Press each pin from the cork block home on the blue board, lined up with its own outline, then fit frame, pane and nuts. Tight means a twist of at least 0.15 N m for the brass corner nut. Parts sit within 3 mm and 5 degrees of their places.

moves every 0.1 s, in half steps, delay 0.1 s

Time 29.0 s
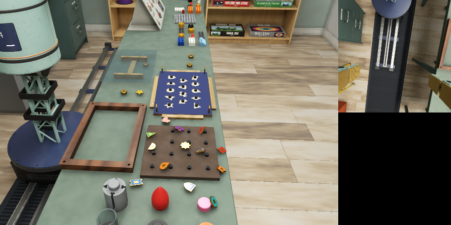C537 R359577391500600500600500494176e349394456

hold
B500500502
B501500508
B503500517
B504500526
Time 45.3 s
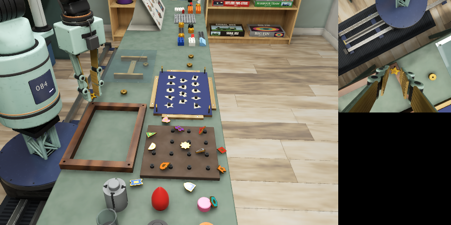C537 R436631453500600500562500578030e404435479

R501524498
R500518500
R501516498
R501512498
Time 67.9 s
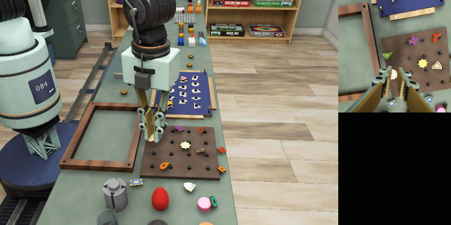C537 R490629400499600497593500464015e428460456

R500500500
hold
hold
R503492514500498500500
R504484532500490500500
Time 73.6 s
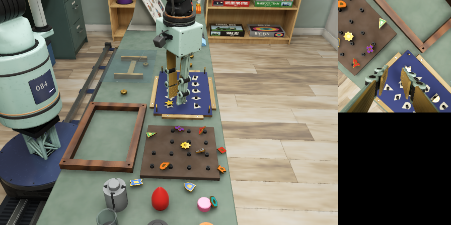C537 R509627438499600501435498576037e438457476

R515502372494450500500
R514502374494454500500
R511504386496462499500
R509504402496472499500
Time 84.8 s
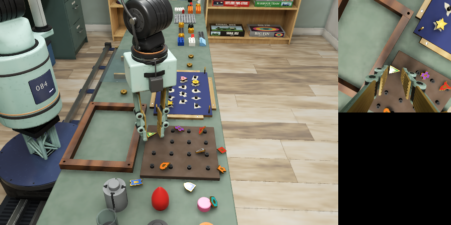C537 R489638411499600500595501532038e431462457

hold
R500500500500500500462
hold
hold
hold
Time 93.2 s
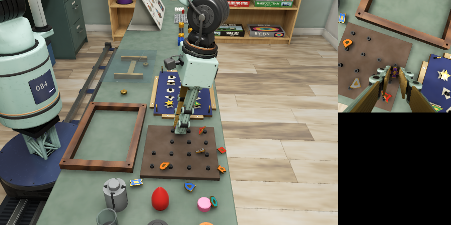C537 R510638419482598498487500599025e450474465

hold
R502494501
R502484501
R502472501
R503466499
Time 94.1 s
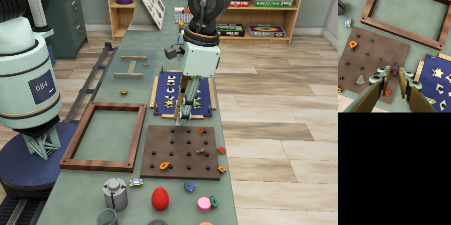C537 R511629419482598497487500599024e447470467

R500500500
hold
R499498502
R500492515498504499500
R502484533496512499500
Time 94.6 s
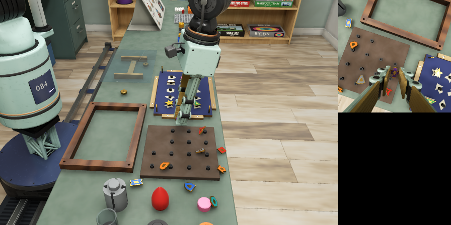C537 R511629420482598498487500599024e447470468

R505486562490528492500
R507494585486546486500
R506498591485556483500
R506498587488558482500
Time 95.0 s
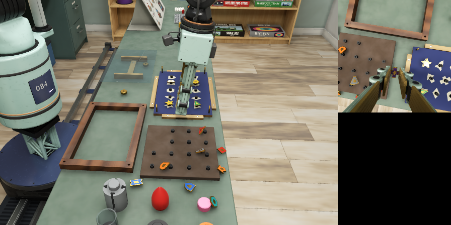C537 R512627434488599493514509599024e444461480

R507498578492556482500
R505498573494554483500
R504500571494552483500
R505500569497550481500
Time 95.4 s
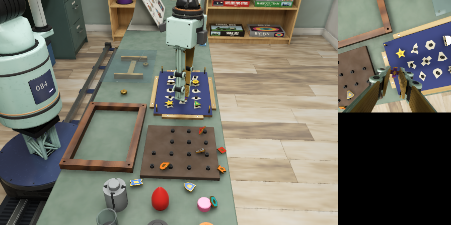C537 R513627451498599487555512583024e441454492

R505500569497548481500
R505506569499546482500
R506512571500542485500
R505520562499534487500
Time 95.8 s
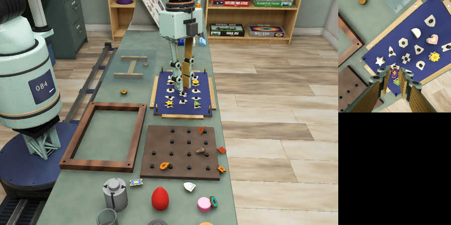C537 R514628467507598482582505558024e440450502

R502528538501520492500
R501528513501508496500
R499518502
hold
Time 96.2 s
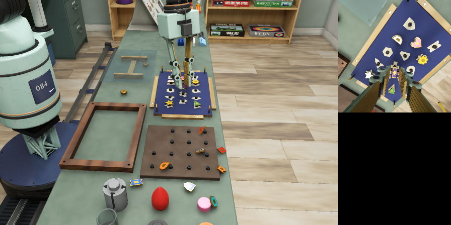C537 R515633474509598481589501546024e443452505

hold
hold
R500508500502500501500
R498518499
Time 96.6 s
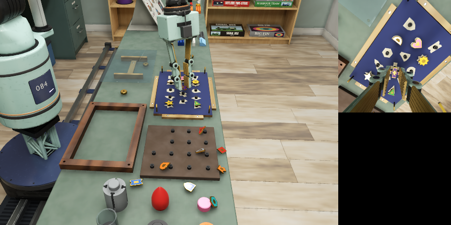C537 R514633474509598481589500547024e443452504

R499520497
R500514500
R500512500
R500516500
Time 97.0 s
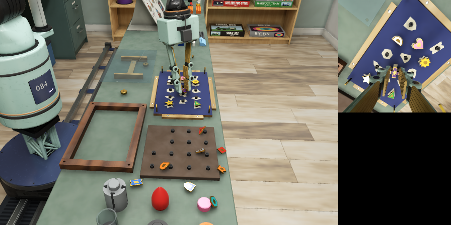C537 R514636474509598482589500547024e445454504

R500520500
R500522500
R500520500
hold
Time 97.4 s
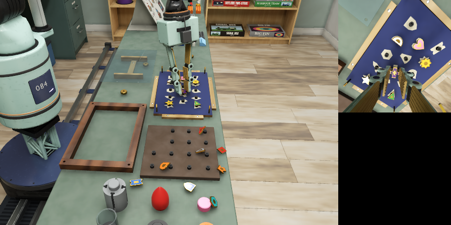C537 R514638474509598482589500546025e446455504

hold
R500508500
R500504500502500501510
R500502500502500501507
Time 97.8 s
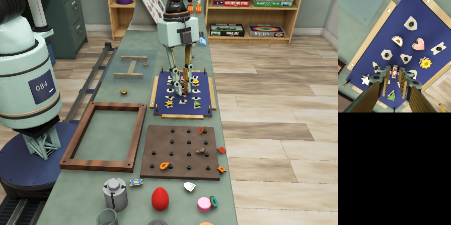C537 R514638474509598482589500546025e446455503

hold
hold
R500496500
R501478498
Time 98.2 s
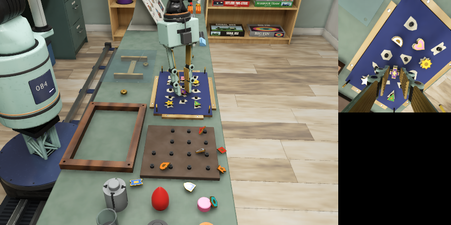C537 R514638474509598482589500547032e446455503

R499460491
R492450462502494501500
R484454427506486502500
R477470396507482505500
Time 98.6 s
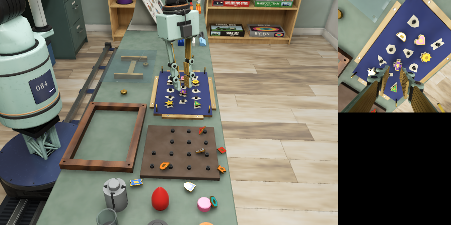C537 R513628465509598484586500551032e438450499

R475490380509478506500
R475502374509474506500
R475500374507474503500
R475502376507472503500
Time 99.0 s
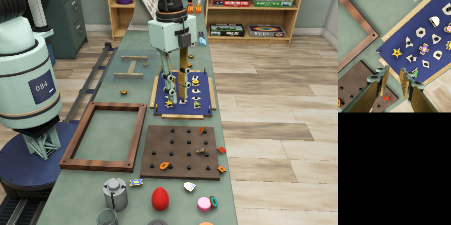C537 R508627439508599493575498566032e434452480

R471502374507470503500
R472502372507472503500
R474502373507472503500
R474500373506472500500
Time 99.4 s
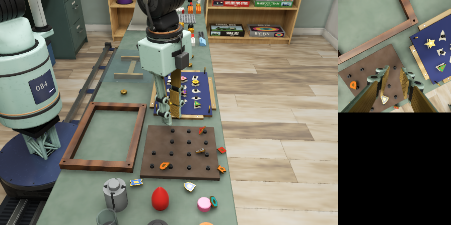C537 R502627411506600503559494581032e430460459

R474502373506474500500
R476502383504480500500
R480506399502484501500
R485506429500490500500
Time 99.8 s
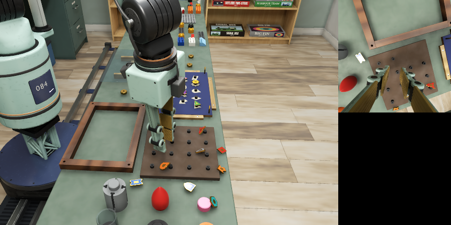C537 R497627385505599511545488589032e427470442

R493512458498496499500
R497508481
hold
hold
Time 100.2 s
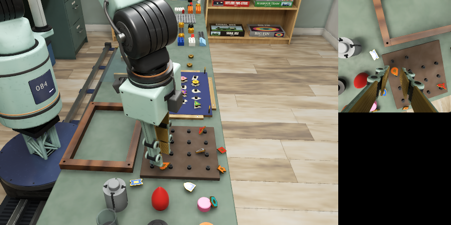C537 R495629379505599511543488589032e427472438

hold
R502516501
R503528503499500502500
R503536503
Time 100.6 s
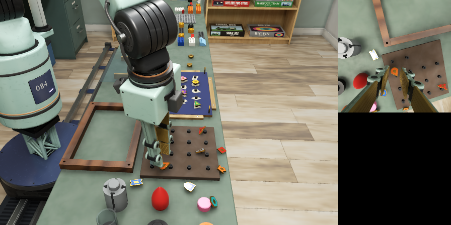C537 R496632380505599510543489590032e428474438

R501530503
R501524503
R501518503
hold
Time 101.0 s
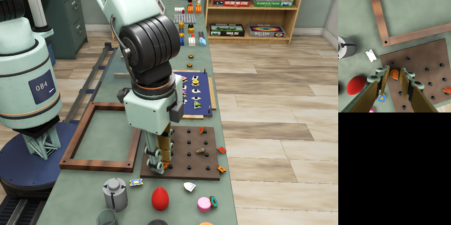C537 R496637381504599510543489590032e430477436

hold
R500500500
R500500500500500500468
hold
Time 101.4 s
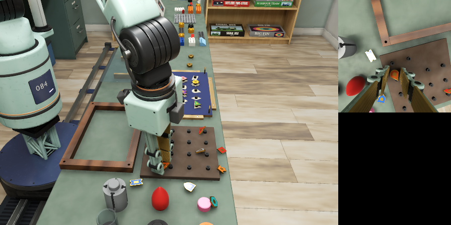C537 R496638380504599510543489590030e430477436

hold
hold
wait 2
R500498500
R500490500
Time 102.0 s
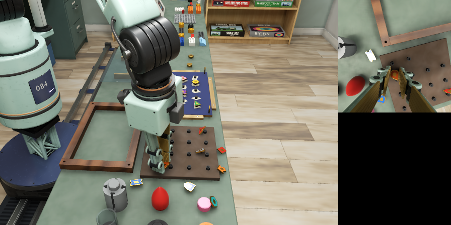C537 R496638380504599510543489590023e430477436

R500478500
R499468497
R499466497
R500472500
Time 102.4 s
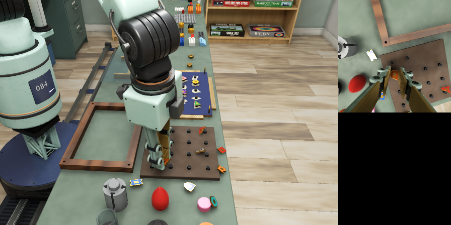C537 R496632380504599510543489590023e428473438

R500482500
hold
hold
hold
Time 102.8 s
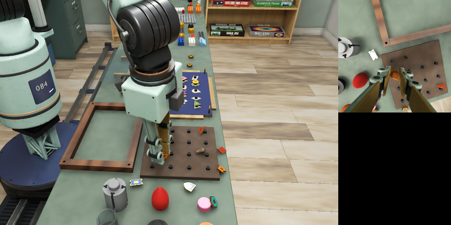C537 R496629380504599510543489590023e428472439

hold
R506490513
R510482528499502502500
R519482555502506505500
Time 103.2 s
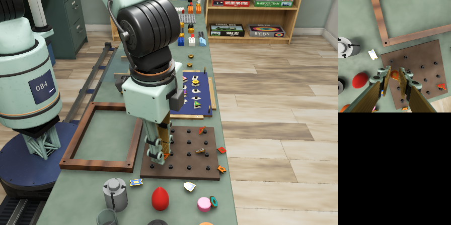C537 R497628382504599510543489589023e428471441

R527492582505510509500
R534498602508514512500
R537500612510516513500
R538502615511520515500
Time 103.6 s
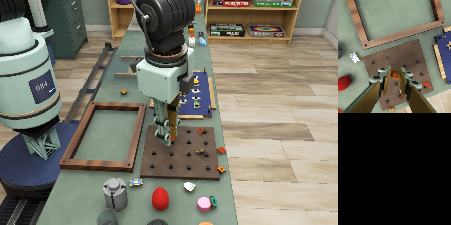C537 R503626401499599513552490585023e434468451

R538502615513522516500
R538502615513522516500
R538502615514522519500
R538500615512524518500
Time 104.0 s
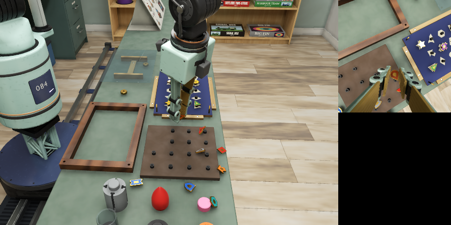C537 R511627426490598520566492575023e444470461

R540500615512524518500
R537500616512522518500
R540502615510522517500
R538502615508520516500
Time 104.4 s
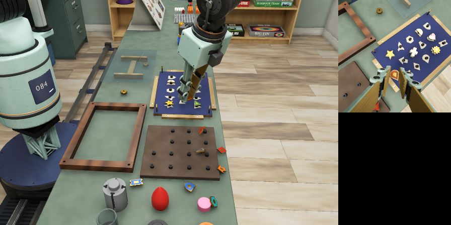C537 R519626451480594528579498562023e454475472

R537504612508518516500
R534512598507514514500
R527522578507512509500
R516528545
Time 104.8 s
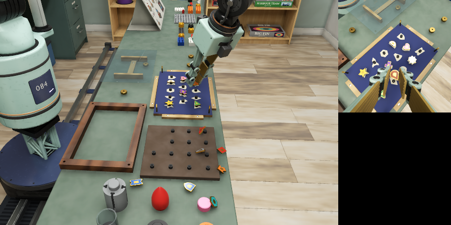C537 R526628474473591533585507552023e463480481

R506530517504504500500
R500520500
hold
hold
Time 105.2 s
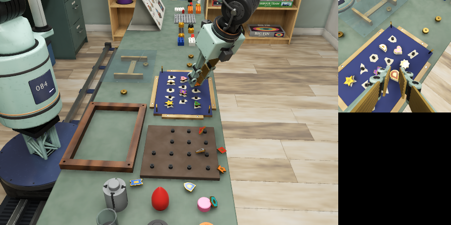C537 R527633477473589536586506550023e465483480

hold
R502508501502498501500
R503516499504498500500
R503518499504498500500
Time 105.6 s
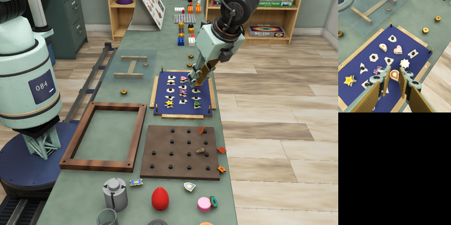C537 R528634478473589536586506551023e465484480

R500514500
R500514500
R500516500
R500520500
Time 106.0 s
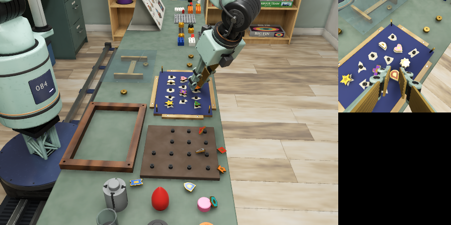C537 R528636477472589538586505551023e467486479

R500522500
hold
R500520500
hold
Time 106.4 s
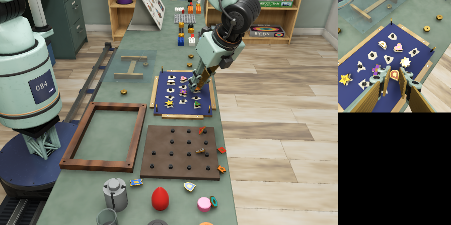C537 R528638477472588538586505551023e467487479

hold
R500508500
R500504500500500500510
R500504500500500500507
R500502500
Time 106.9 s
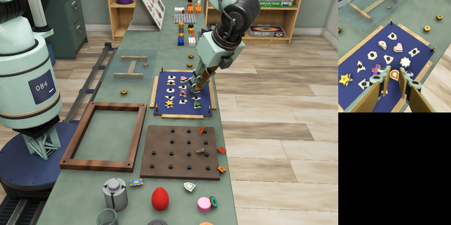C537 R528638477472588538586505551030e467487478

hold
R499498502
R499488502
R500476500496500499500
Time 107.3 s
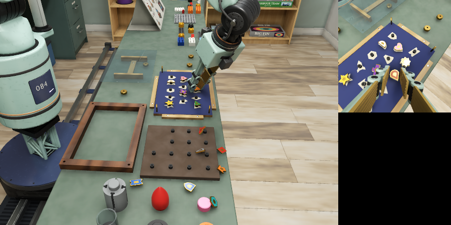C537 R528638477473588538586505551031e466486479

R500478500487500490500
R500488500473500481500
R499494502467500476500
R499496502463500474500
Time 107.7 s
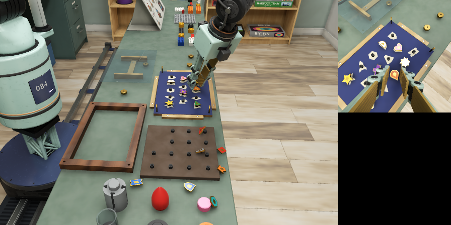C537 R528634477481595526586503551031e459473487

R497498501461500474500
R497496503462500476500
R499496504476500484500
R501498503491500494478
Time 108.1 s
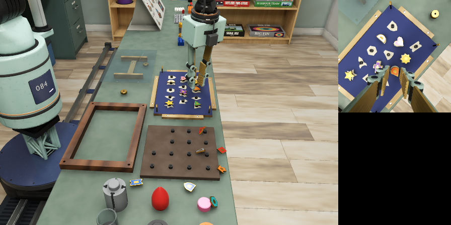C537 R527634478499600502587500550031e451461498

R501500498
R500500500499500502500
hold
R500502500
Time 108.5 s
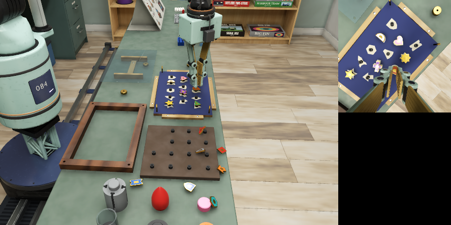C537 R527633478500600500587500550007e451461499

R500510500
R500516500
R500516500
R500512500
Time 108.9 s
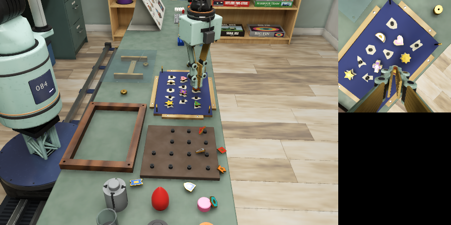C537 R527636478500600500587500550007e453462498

R500510500
R500510500
R500508500
hold
